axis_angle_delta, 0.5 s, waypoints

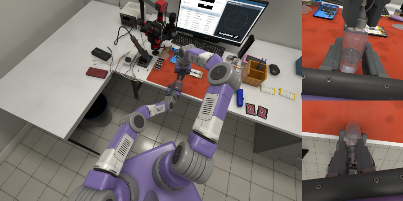R 512 -424 114, 0 0 -100, -46 -89 0, 18. L 510 -423 53, 66 -73 -17, -74 -67 0, 38. Camera 31 -25 885, 45 -18 -88, -37 -93 0

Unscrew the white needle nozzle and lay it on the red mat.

right position: 0.0 0.0 0.3; rotation: 0.88 0.38 -0.29 0.1; gripper: 0.0
left position: 0.0 0.0 0.0; rotation: 0.66 -0.75 0.05 0.1; gripper: 3.4
